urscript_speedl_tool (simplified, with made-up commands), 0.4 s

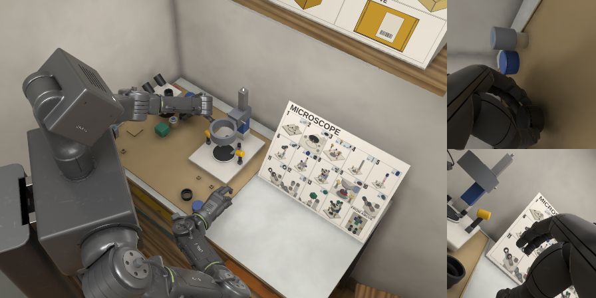R -5 1191 739, 44 75 50, 43 -66 61, 55, tips 13 6 104, 20 73 105, 5 73 106, -8 34 55, -18 32 50. L -159 1249 1169, -59 81 3, -11 -4 -99, 24, tips 12 -21 104, 20 -57 106, 5 -58 105, -8 -34 51, -18 -33 46. Base. Camera 1278, 0 78 62, 100 0 0

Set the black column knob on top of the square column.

right: speedl(in_tool([0.000, 0.000, 0.000, 0.00, 0.00, 0.00]), a=5)
right: rq_move(82)
right: set_thumb([0.000, 0.000, 0.000])
right: set_index([0.000, 0.000, 0.000])
right: set_middle([0.000, 0.000, 0.000])
right: set_ring([0.000, 0.000, 0.000])
right: set_little([0.000, 0.000, 0.000])
left: speedl(in_tool([0.002, 0.000, -0.060, 0.00, 0.00, 0.00]), a=5)
left: rq_move(225)
left: set_thumb([0.000, 0.000, 0.000])
left: set_index([0.000, 0.000, 0.000])
left: set_middle([0.000, 0.000, 0.000])
left: set_ring([0.000, 0.000, -0.003])
left: set_little([0.000, 0.000, -0.004])
set_base([0.000, 0.000, 0.000])
